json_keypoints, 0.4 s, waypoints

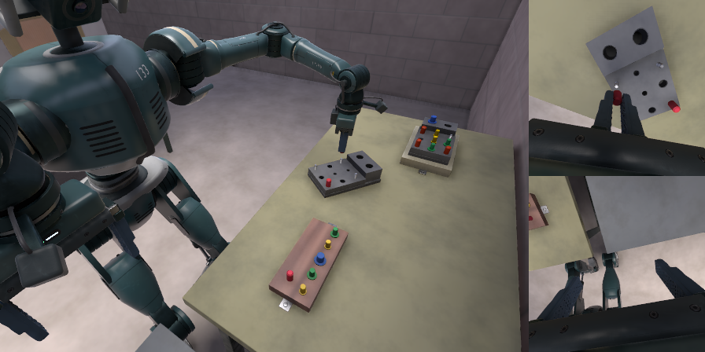R 339 -242 275, 0 0 -100, 0 -100 0, 110. L 424 448 96, -1 1 -100, 21 -98 -1, 13. Base. Camera 625 -264 582, -44 63 -64, 84 54 -5
{"right": {"points": [339.1, -242.0, 395.3, 339.1, -177.0, 275.4, 339.1, -307.0, 275.3]}, "left": {"points": [425.0, 447.2, 215.6, 427.6, 432.3, 95.4, 420.6, 464.5, 95.8]}, "base": [0.0, 0.0, 0.000]}

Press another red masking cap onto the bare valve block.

{"right": {"points": [339.0, -242.0, 395.4, 339.0, -176.9, 275.4, 339.0, -306.9, 275.4]}, "left": {"points": [426.2, 448.3, 208.1, 427.6, 439.8, 87.9, 423.3, 459.4, 88.2]}, "base": [-0.1, 0.1, 0.000]}
